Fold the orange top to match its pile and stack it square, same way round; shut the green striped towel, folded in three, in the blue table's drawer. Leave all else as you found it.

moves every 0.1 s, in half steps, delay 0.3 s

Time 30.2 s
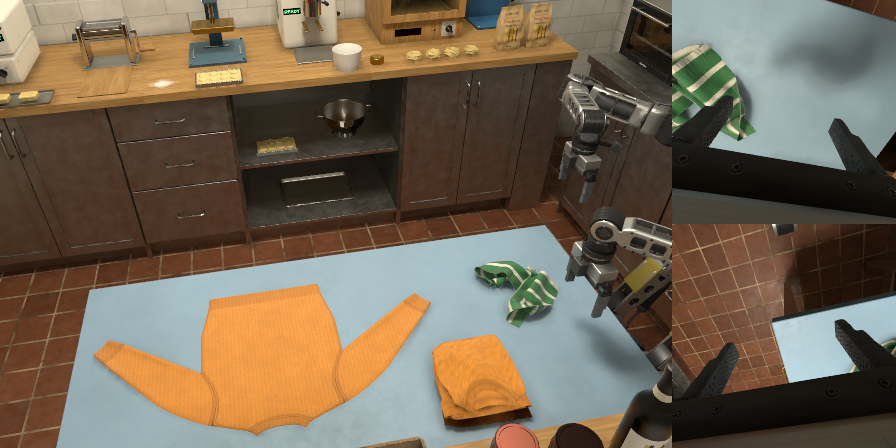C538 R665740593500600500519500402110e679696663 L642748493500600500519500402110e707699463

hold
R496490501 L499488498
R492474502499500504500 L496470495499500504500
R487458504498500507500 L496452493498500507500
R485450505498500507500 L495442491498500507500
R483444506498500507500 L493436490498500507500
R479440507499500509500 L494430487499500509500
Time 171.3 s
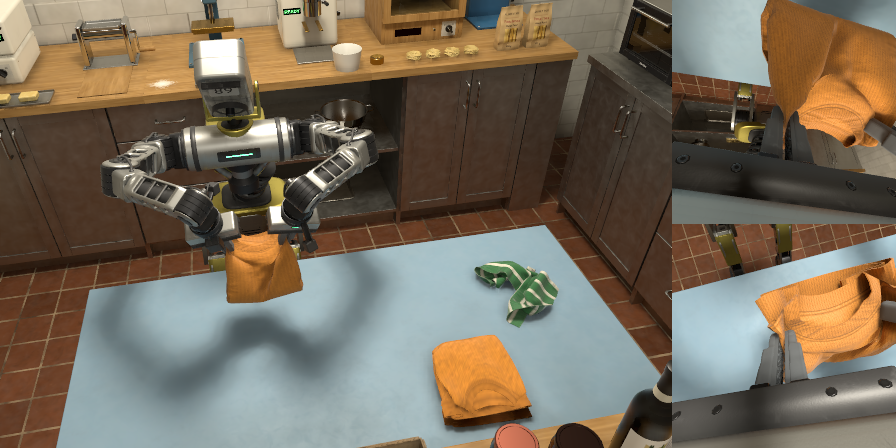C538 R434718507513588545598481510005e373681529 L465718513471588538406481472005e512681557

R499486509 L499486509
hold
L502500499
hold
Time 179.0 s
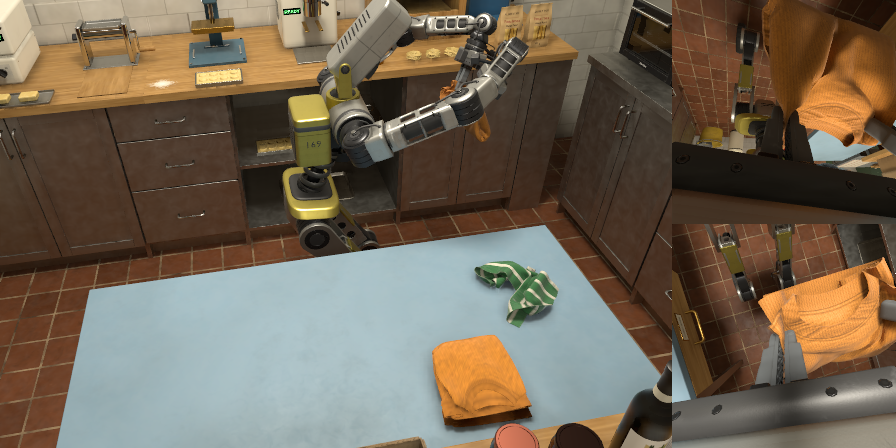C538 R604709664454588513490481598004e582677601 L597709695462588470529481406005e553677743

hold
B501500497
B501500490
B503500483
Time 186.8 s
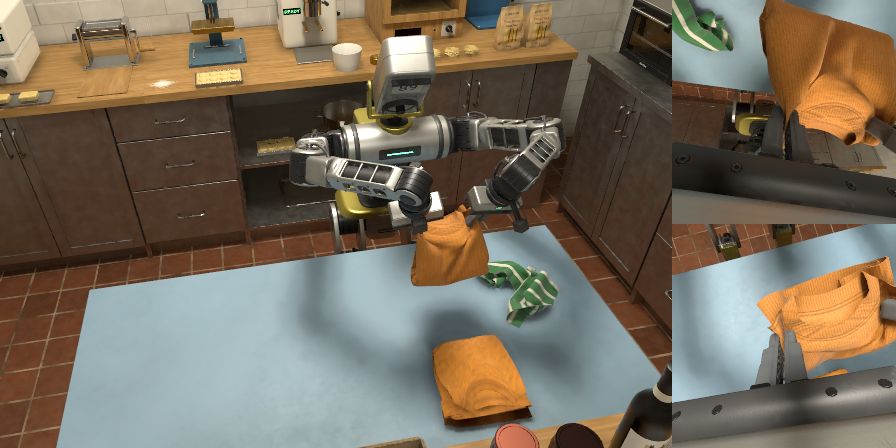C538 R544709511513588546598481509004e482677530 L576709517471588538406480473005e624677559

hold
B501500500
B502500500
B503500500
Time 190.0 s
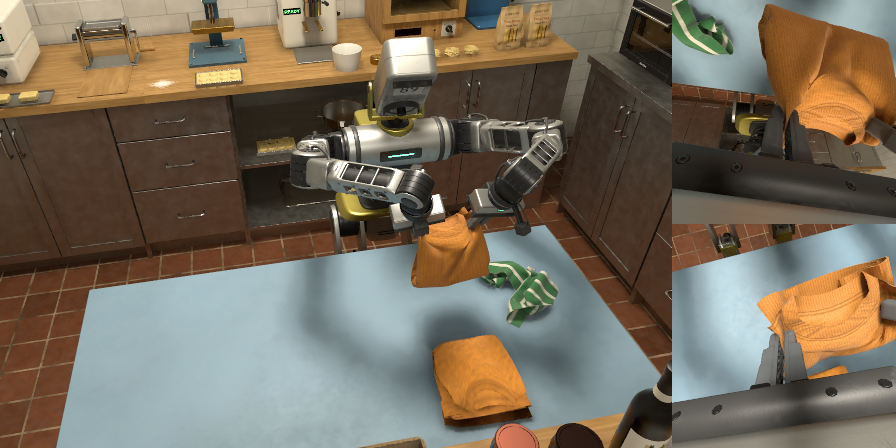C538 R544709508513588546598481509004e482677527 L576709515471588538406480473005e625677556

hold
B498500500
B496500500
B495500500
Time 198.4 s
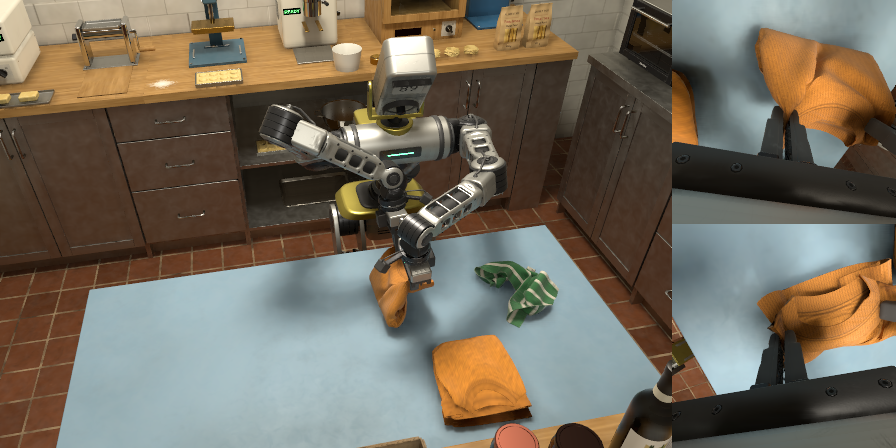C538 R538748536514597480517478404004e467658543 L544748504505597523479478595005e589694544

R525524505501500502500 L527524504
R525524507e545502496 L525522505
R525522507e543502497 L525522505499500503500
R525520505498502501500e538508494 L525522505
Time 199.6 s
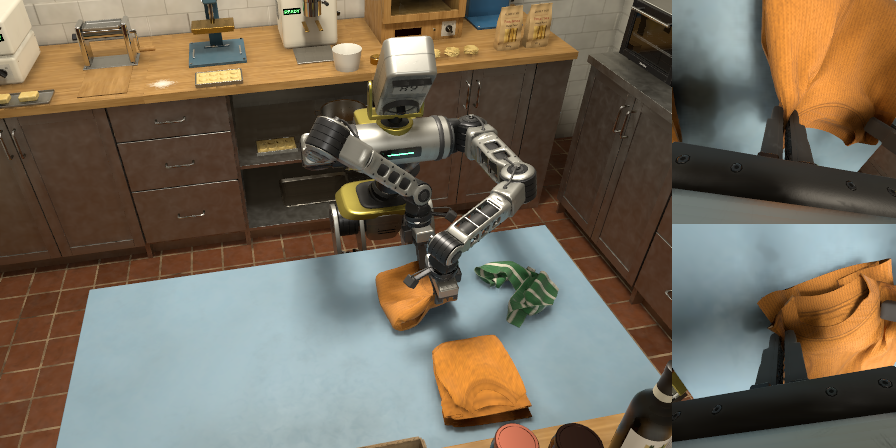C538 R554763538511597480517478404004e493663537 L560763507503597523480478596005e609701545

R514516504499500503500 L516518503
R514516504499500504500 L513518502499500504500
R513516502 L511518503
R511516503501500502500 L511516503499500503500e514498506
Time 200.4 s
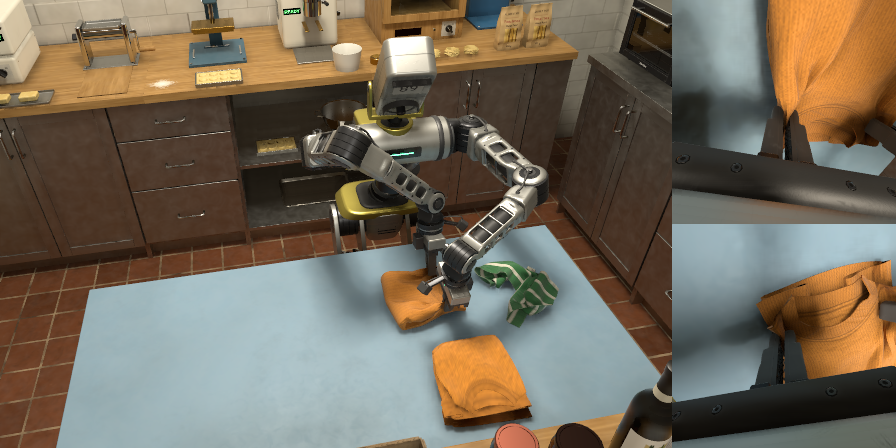C538 R560771540506598479519478404004e505668537 L566771508498598522481478596005e617704547

hold
hold
hold
hold
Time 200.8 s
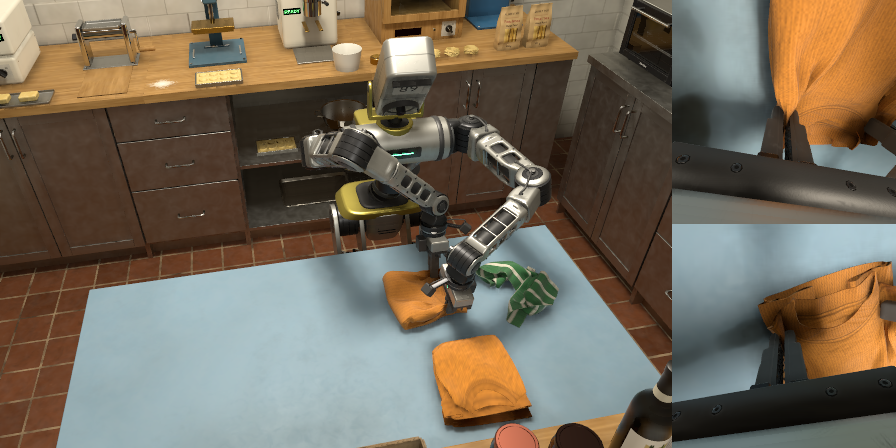C538 R562773540504598479519478404004e509670537 L568773509496598521481478596005e619705548

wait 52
R500500506500500500510 L503500495500500500510
R497500511500500500523 L505500488500500500522
R498500513 L502500487
R497498511500500500513 L500498487500502500513
R497496511 L501496489
R499494511 L503496491
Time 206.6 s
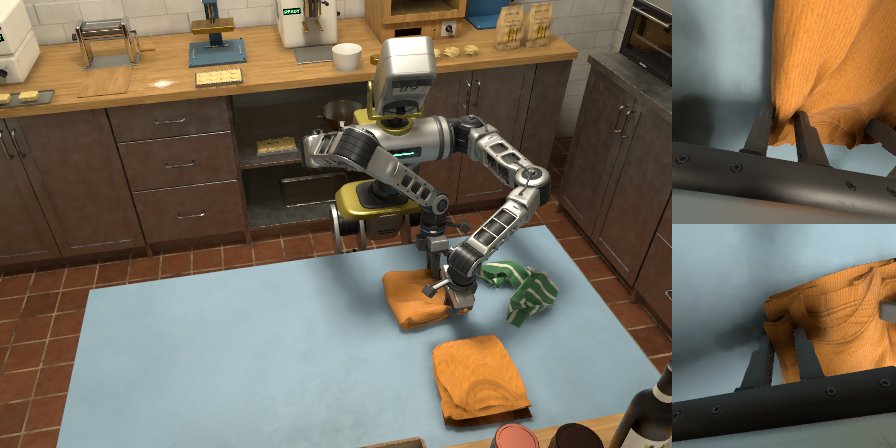C538 R562773541504598479519478404027e509670537 L568773507496598522481478596027e619705548

R499488509 L503488491
R496478508500500500503 L504478492500500500503
R496466506 L504468492
R496460506 L504460494
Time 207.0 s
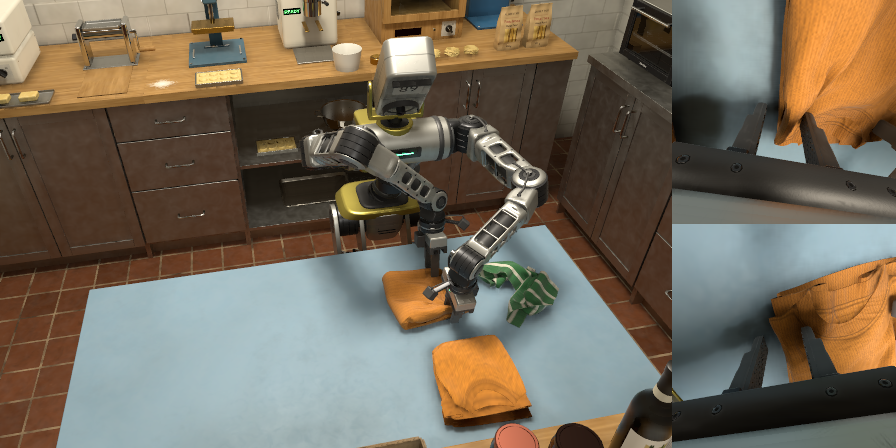C538 R561772544504598479519478404040e509669538 L569772505496598522482478596040e617706547

R495460504e480474511 L505458496
R492464502 L508462498498500501500
R489470499504500501500 L513468500494500500500
R484476497511500501500 L516474503491500499500
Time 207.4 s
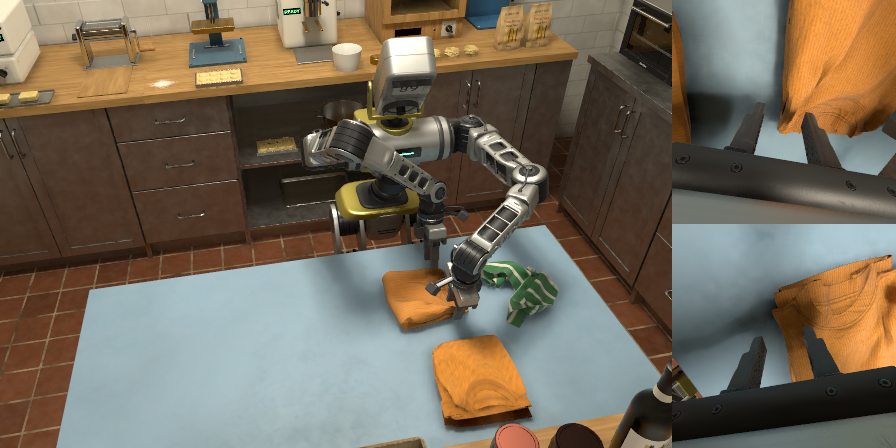C538 R560765545504598478519478404043e506665539 L570766503496598522482478596043e617703547

R477480493511500503500 L523476507491500497500
R469482489511500503500 L531476511489500497500
R463484484511500503500 L538478515489500497500
R458486482511500503500 L542480518489500499500
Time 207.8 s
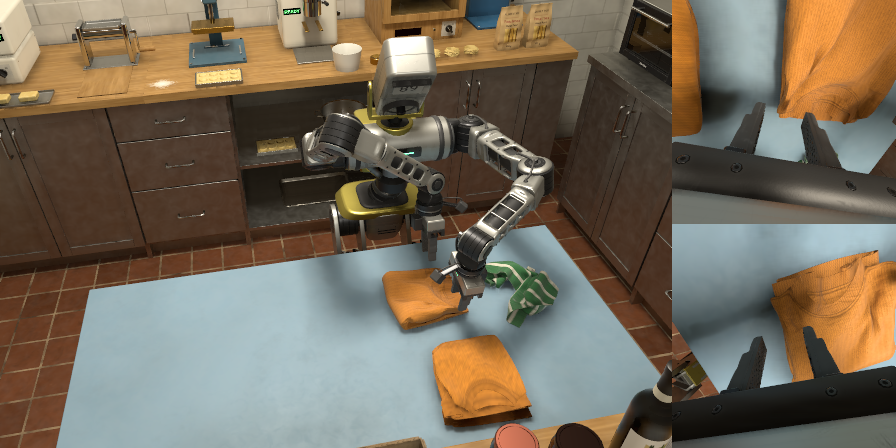C538 R558759545504598482519482404043e499662539 L572758503496598518482482597043e620698549

R458486480511500503500 L542482520489500499500
R459488477511500503500 L541482523489500497500
R462490474511500503500 L538484526491500497500
R466492471511502503500 L534488527491500499500
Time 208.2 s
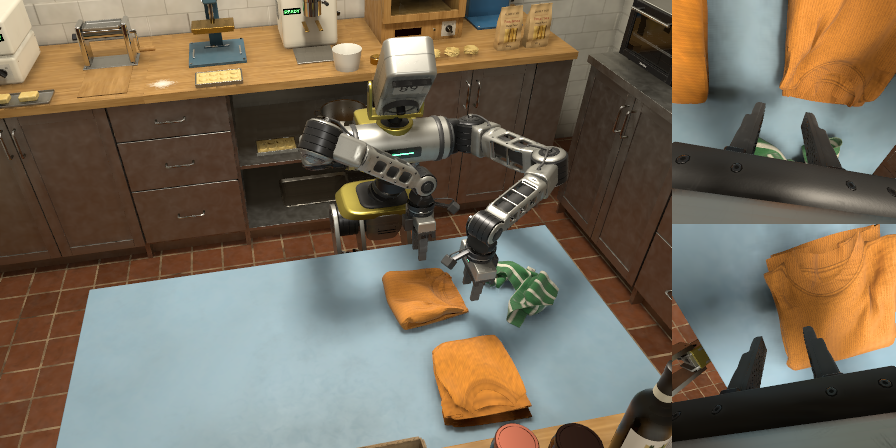C538 R550755542502600491519491402043e488664536 L580753507498600509482491598043e630694554

R471494463 L530490534494500500500
R476494451 L526488548
R480494437e479508499 L522490562
R482496426 L517492572
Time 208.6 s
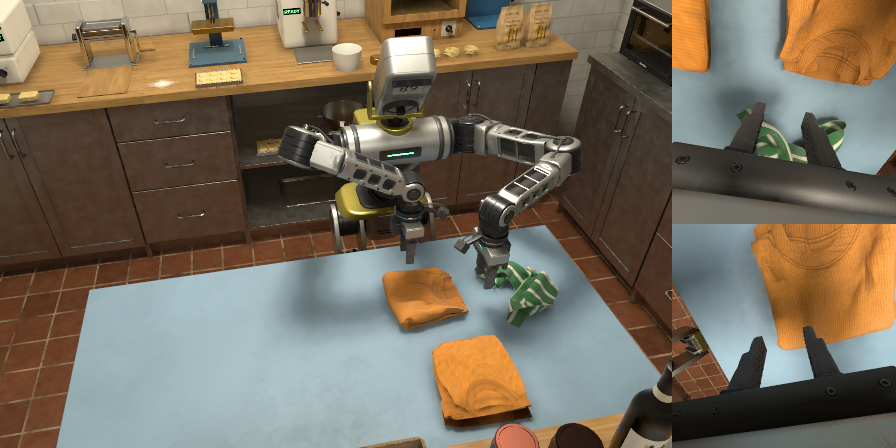C538 R542752536501600500519500402043e476667534 L588750512500600501482499598043e640692562

R490498423 L509494575e533490544
R498498427 L502496573
R511500431504500501500 L489500571497500497500
R527502433509500503500 L475504567491500497500
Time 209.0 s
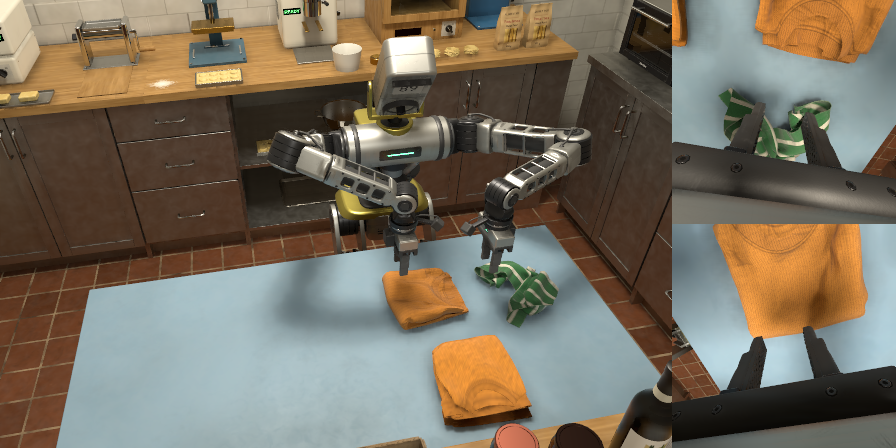C538 R537751523500600500519500402043e471670533 L593748525500600499482501598043e649691572

R538504435511500503500 L463506562489500497500
R546504441511500503500 L456508558489500497500
R547504456511500503500 L453508544487500498500
R543504471511500501500 L457510529489500499500
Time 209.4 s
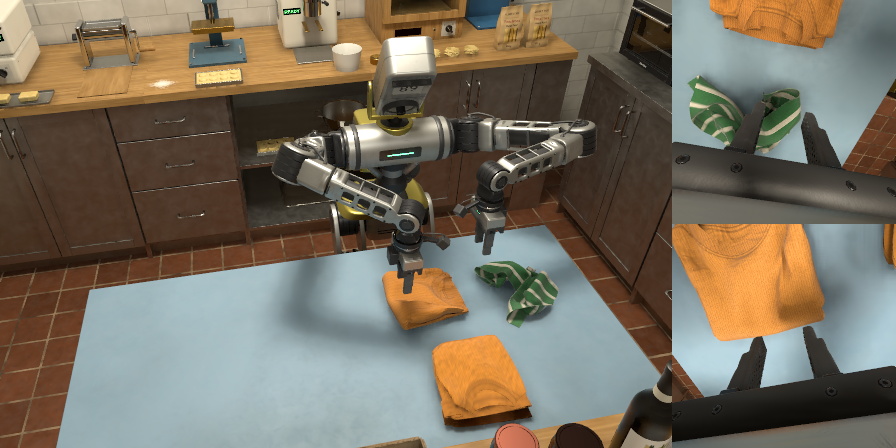C538 R539751507499600504518505402043e475676530 L591748541501600495482505598043e653689578

R538506488506500500500 L461510510494500500500
R534506500 L466510498e469490468
R532506507 L468512493
R532508507 L468512493
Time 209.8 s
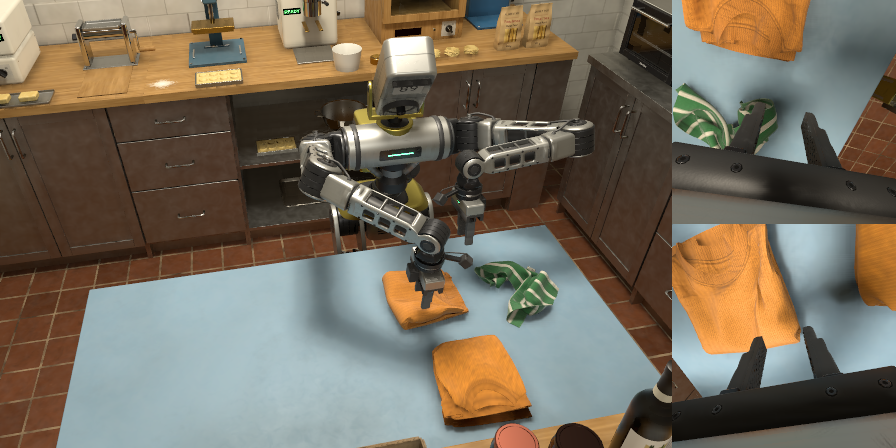C538 R549752498497599514519514403043e490684526 L581750551503599486482514597043e650687574

R533510506 L467512494
R533510506 L467514494
R533508506 L467514494
R533510506 L467514494
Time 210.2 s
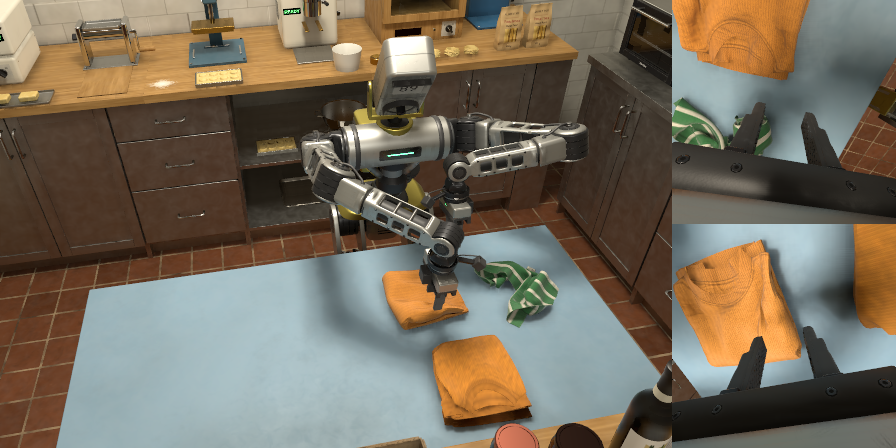C538 R556754498497599515519515403043e497686526 L574752550503599485482515597043e643686567

R533512506 L466516492
R532510507 L468516493
R520506504 L480508496
hold
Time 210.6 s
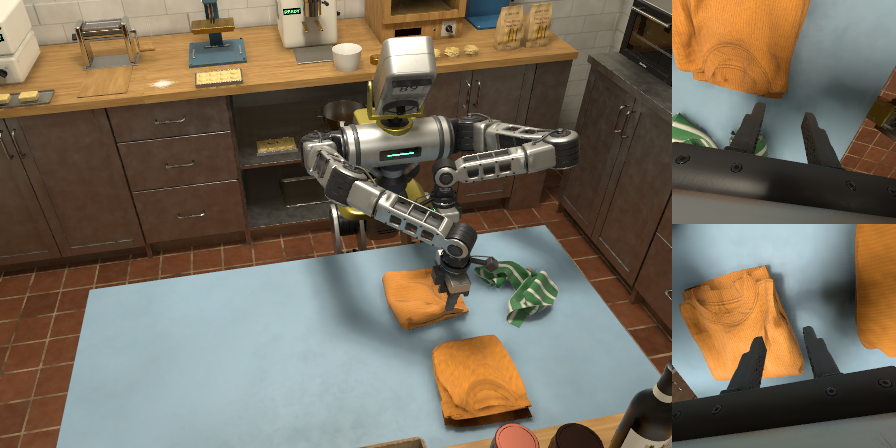C538 R563755500497599515519515403043e504689527 L567755549503599485482515597043e635687560

L500500500
hold
R500500500 L500502500
R499504504498500501500 L500506494503500501500
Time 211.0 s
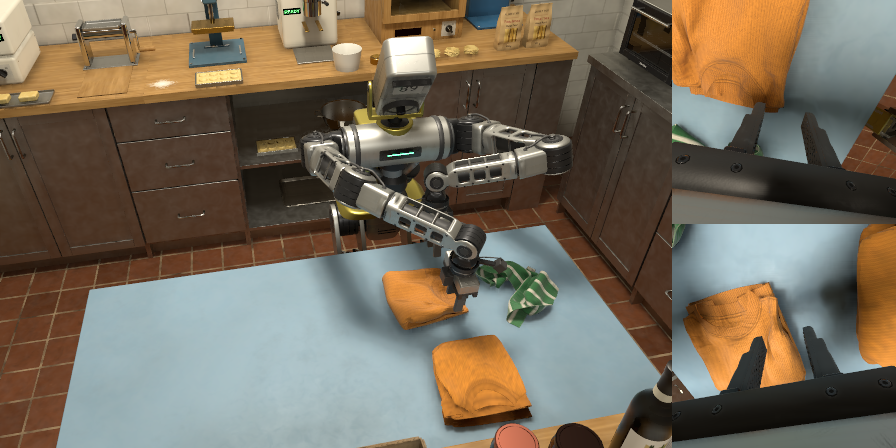C538 R568757501497599515519515403043e508691528 L562757548503599485482515597043e631688556

R499510511496500499500e494488500 L498512488504500501500
R500516515495500497500 L497516484506500500500
R499520517493500498500 L497518484507500502500
R499522515493500498500 L497522484507498502500
R498524513494500500500 L498524488507498502500
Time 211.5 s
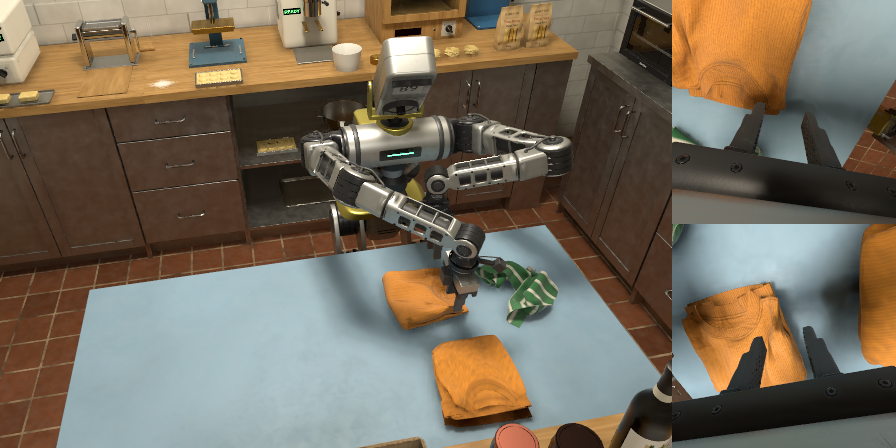C538 R568758502497599513519513403043e508690528 L562759546502599487482513597043e631689556

R498528507494500500500 L498526492506500500500e498512494
R501528504496500499500 L499528498504500501500e496512495
R500528500 L499528498e499514496
R500528500 L500530500e499514496
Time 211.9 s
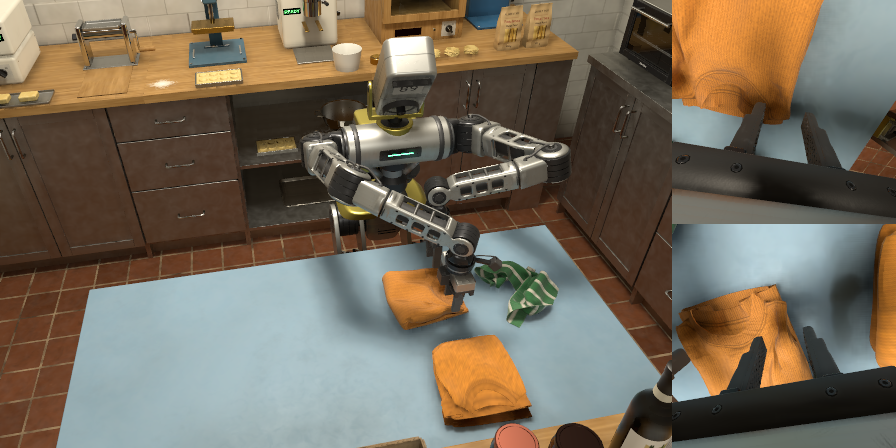C538 R568763505498600508519508402043e505689528 L561763543501600492481508598043e630693555

R500528500 L500528500
R501526502 L500526500
R500524500 L500524500
R500518500 L500518500
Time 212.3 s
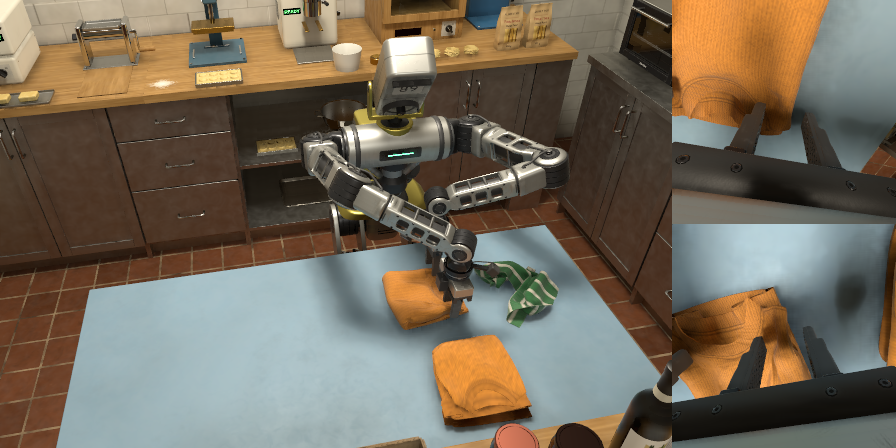C538 R568769506499600506519506402043e505691527 L561770543501600494481506598043e630696554

R500510500 L500510500
hold
hold
hold
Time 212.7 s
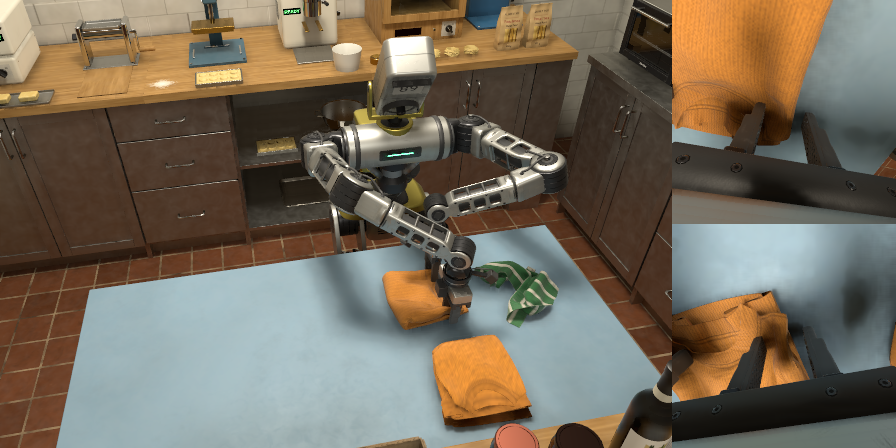C538 R568775506499600506519506402043e506694527 L561775543501600494481506598043e629699553

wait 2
R500504500
L500504500
R500506500
L500504500
R500506500 L502506499
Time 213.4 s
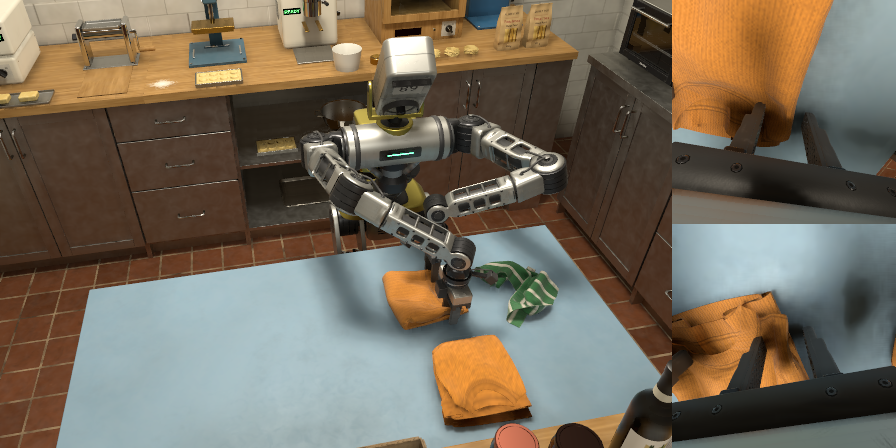C538 R568775506499600506519506402043e506694527 L561775543501600494481506598043e629699553

hold
R500508500
hold
R501506502502500499494 L502504499500500500494
R501506504504500501500 L501506496496500499500
R499506504506500500492 L501506496493502498493
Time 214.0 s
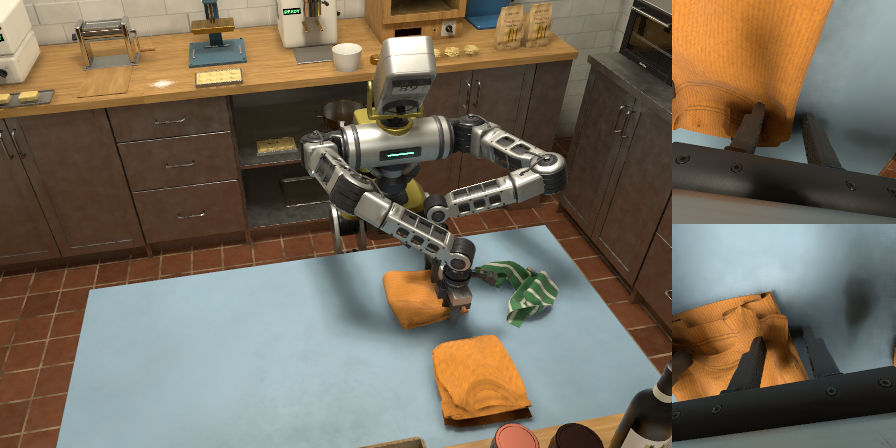C538 R568775506499600506519506402043e506695527 L561775543501600494481506598043e629699553

R498506507508500499500 L502504493493502498500
R497506505509500501493 L503504495493500498492
R500506506509500501500 L502504493493500498500
R500506506509500501492 L503504495493500498493
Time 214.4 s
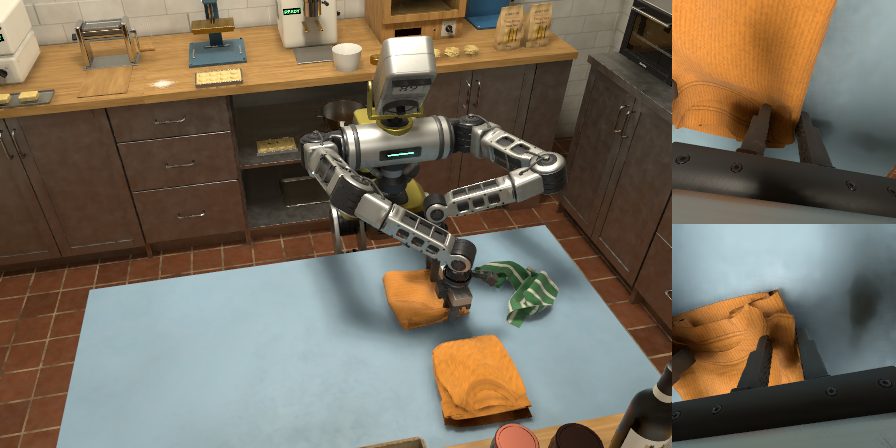C538 R568775507498600510519510402029e506695527 L561775542501599490481510598030e629699553

R498506507509500501500 L502504493491500497500
R498508507509500501494 L502506493491500497494
R498508507509500503500 L502506493493500498500
R498508507509500503495 L502506493493500498495
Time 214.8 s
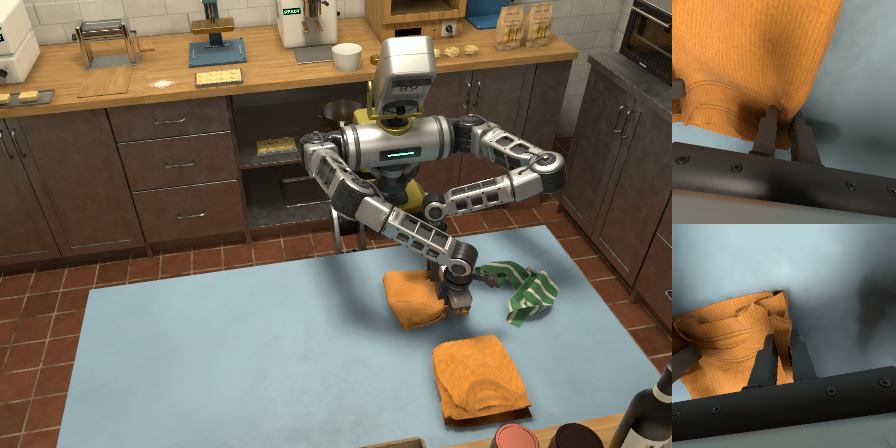C538 R568775508497599516518516403015e507697527 L561775541503599484481517597015e628698553

R499508509509498501495 L504506492491500499495
R498508507506498500500 L503506495493500498500
R499508504504500501500
R499508503
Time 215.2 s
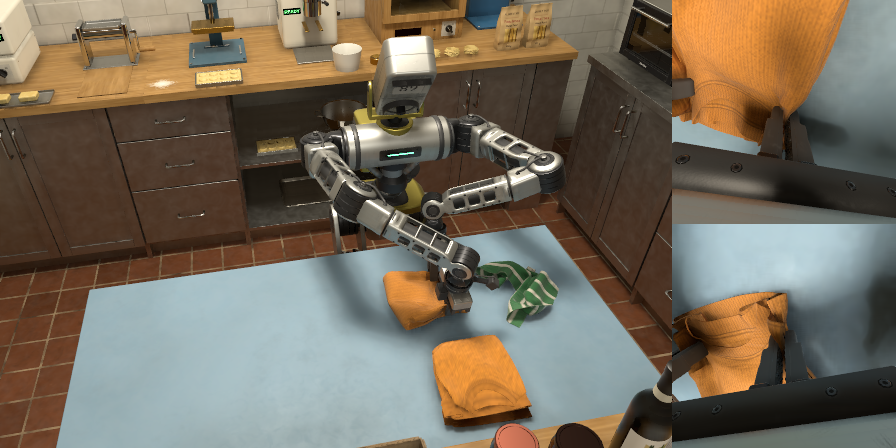C538 R567775509496597523518524405005e508700527 L562776539504597476482524595005e627698552

L501506497500500500490
hold
hold
hold
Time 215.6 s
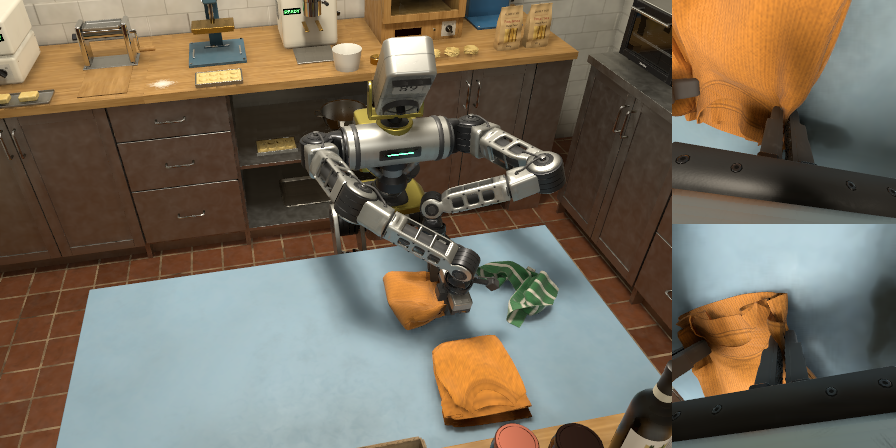C538 R567775510495597526518526405005e509701527 L562776539505596474482527595005e627698552

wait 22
R498498501502500499500 L501498497501500497500
R496488499501500497500 L499488498503500495500
R495480497503498495500 L496478499503498495500
R495472497502498493500 L494472500503500495500
R495470497502500493500 L494470500500500494500
R495470497503500495500 L494470500500500494500
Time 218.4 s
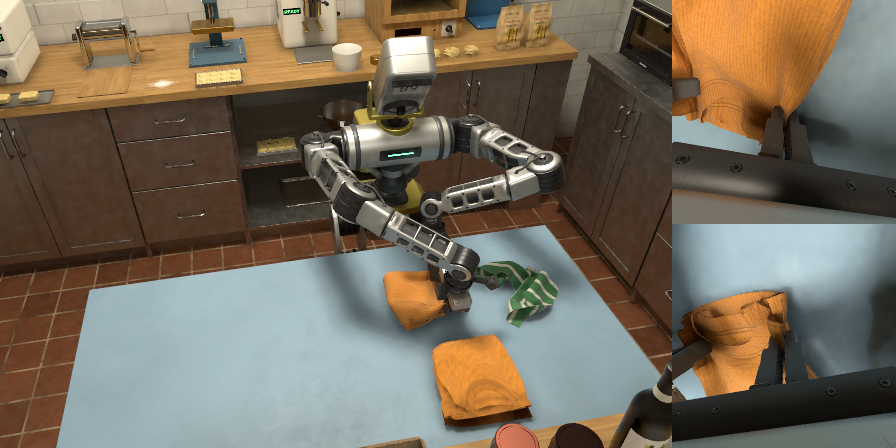C538 R567774510496596526518526405005e508700527 L562774539507596474483526595005e626697552

R495474497503500497500 L496474501503500495500
R497478499501500497500 L496478501501500496500
L498488501
hold
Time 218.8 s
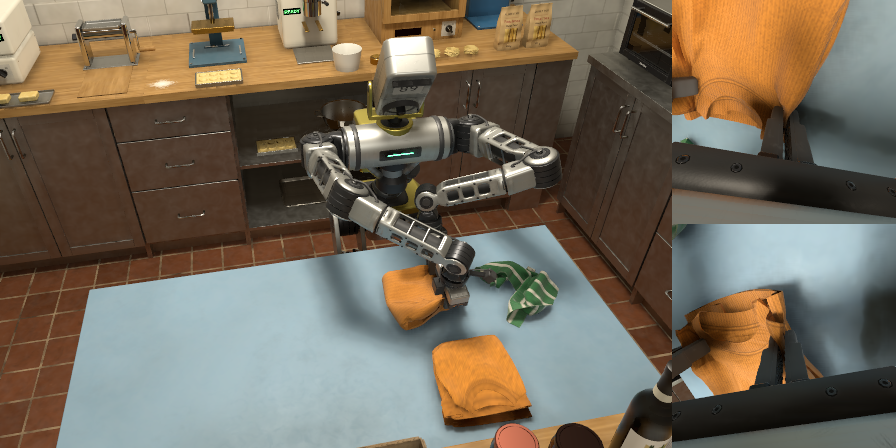C538 R566768509501596528520527406005e503697526 L560768539511596475483526595005e623693551

R500500500 L500500500
hold
hold
hold
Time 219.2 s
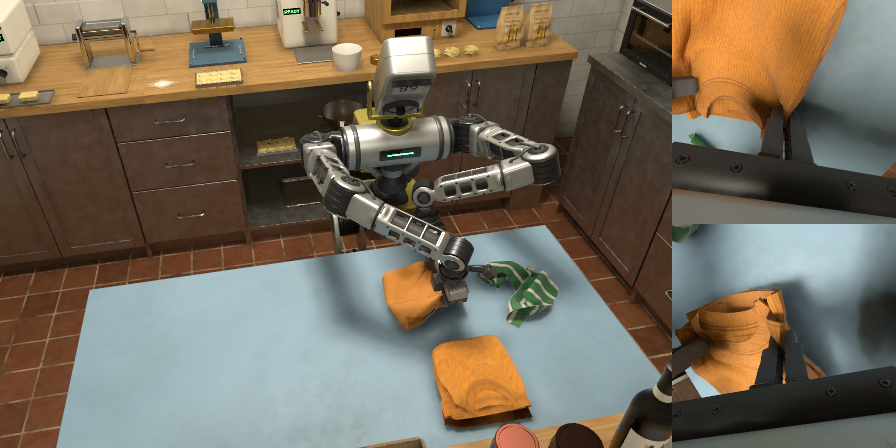C538 R565765509502596528521527406005e502695526 L560765539513596476484526595005e622691551

R499500498499500498500
R495492497 L496492499502500499500
R491484499 L489484499
R489480499502500499500 L485478499499500498500
R487478498501500497500 L485478499
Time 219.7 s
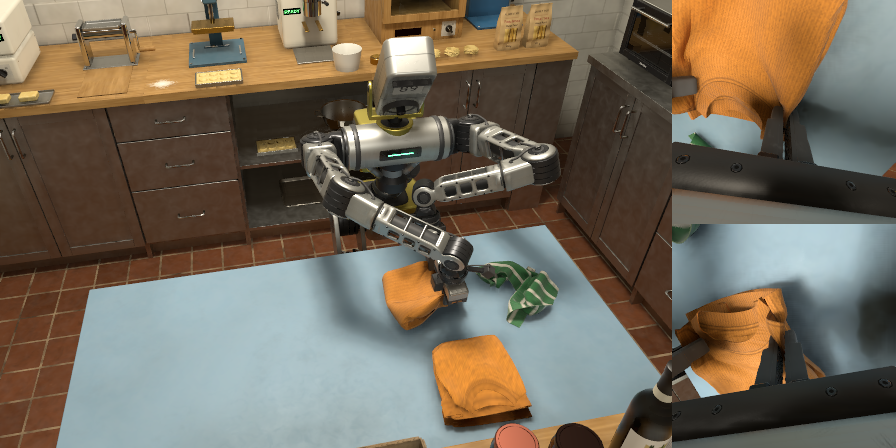C538 R565765509502596528521527406005e502695525 L560765539513596476484526595005e622691551

R486474496 L484476497
R486474496 L484474497501500497500
R484472497499500498500 L485472499
R482470497501500497500 L482472497
